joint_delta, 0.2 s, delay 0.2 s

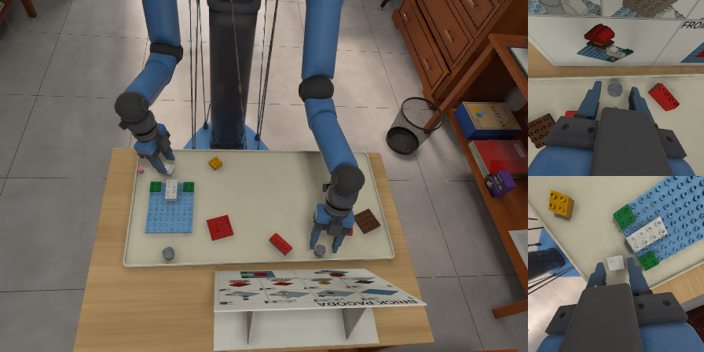R joints 10 -9 120 17 -106 -72, 392 -210 55, 12 26 -96, 92 -39 1, 41. L joints 4 24 78 6 -79 -16, 662 230 57, 39 -8 -92, -21 -98 0, 52. Torso joints 691. Base. Camera 986 -70 949, -52 14 -84, 8 99 12

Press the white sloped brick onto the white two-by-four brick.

R502497494502509499500 L498499500499501501500 B500500500
